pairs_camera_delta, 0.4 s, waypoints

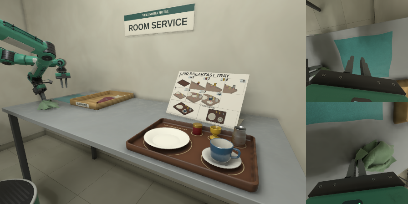R -852 -7 1252, 35 94 3, 78 -27 -56, 8. L -798 -140 1435, 0 97 24, 77 -15 62, 21. Base. Camera 335, 0 -97 -25

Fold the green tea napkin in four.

R: position x=+1 y=-1 z=+1 rotation rx=+0.3 ry=-0.1 rz=+0.8 grip=+14 | L: position x=+0 y=+1 z=-1 rotation rx=+0.0 ry=+0.4 rz=+0.4 | base forward=+0 left=+0 turn_left=+0.0
